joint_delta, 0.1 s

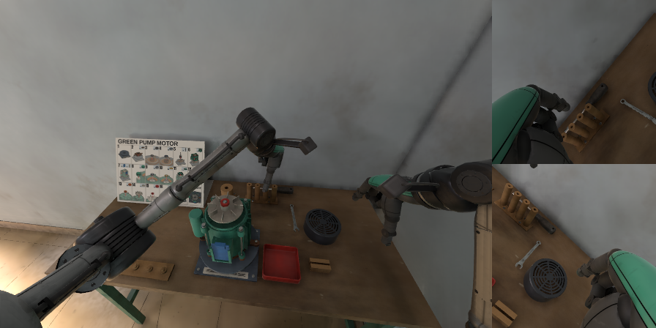R joints 17 18 5 138 25 -114 7, 401 -238 315, 0 0 -100, 99 14 0, 71, tips 15 -12 123, 15 104 124, 6 44 74, -10 40 66, -21 39 59. L joints 56 13 -46 98 29 -92 33, 530 -24 307, 1 0 -100, -94 33 -1, 72, tips 15 12 122, 15 -106 124, 7 -44 75, -10 -40 66, -22 -39 59. Torso joints 336. Base. Camera 110 6 649, 80 9 -59, 11 -99 -1

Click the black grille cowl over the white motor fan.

R503499489508493494507500t500500500i500502499m500500500r500500500l500500500 L494509505514503499500499t500500500i500500500m500500500r500500500l500500500 B508485500
